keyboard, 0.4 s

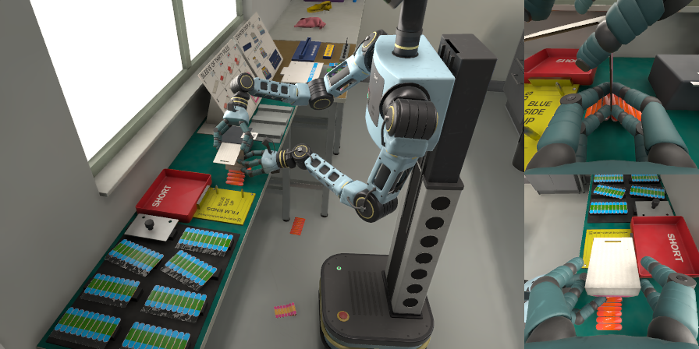R -127 730 1130, -18 67 -72, -97 0 25, 76, tips 18 -45 131, 19 47 131, -19 48 131, -19 -47 131. L -93 817 1146, -93 28 23, 24 0 97, 0, tips 19 5 130, 19 -6 131, -19 -6 130, -19 5 130. Base. Camera 1675, -2 60 80, 100 3 0

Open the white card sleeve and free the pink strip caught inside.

R> d3 r6 w22 i2 e1
